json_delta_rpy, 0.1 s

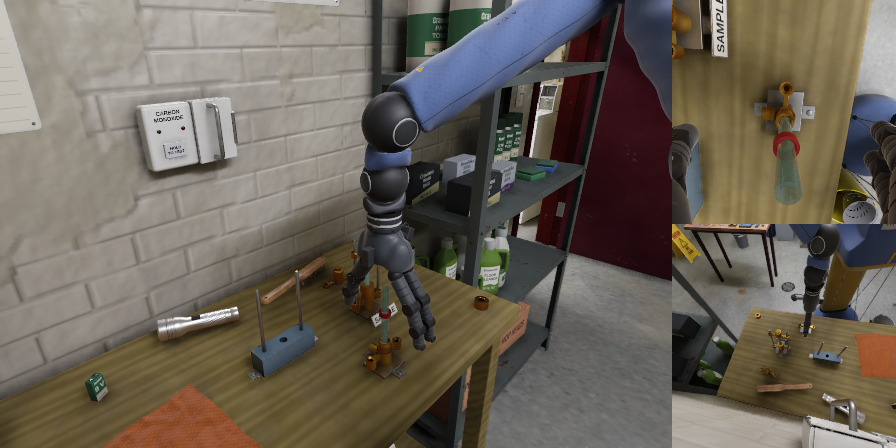R 493 -493 959, -1 0 -100, -96 29 1, 152, tips 0 -91 177, 15 90 178, -15 90 178. Base. Camera 250 100 1415, 46 -80 -39, -87 -48 -3

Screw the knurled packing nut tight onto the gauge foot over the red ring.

{"arm": {"position": {"x": -3.0, "y": -5.2, "z": 8.3}, "rotation": {"roll": -0.1, "pitch": -0.2, "yaw": 2.0}, "grip": 0.89, "thumb": {"thumb_x": 0.0, "thumb_y": 2.7, "thumb_z": 0.1}, "index": {"index_x": 0.0, "index_y": -2.8, "index_z": 0.1}, "middle": {"middle_x": 0.0, "middle_y": -3.2, "middle_z": 0.1}}}
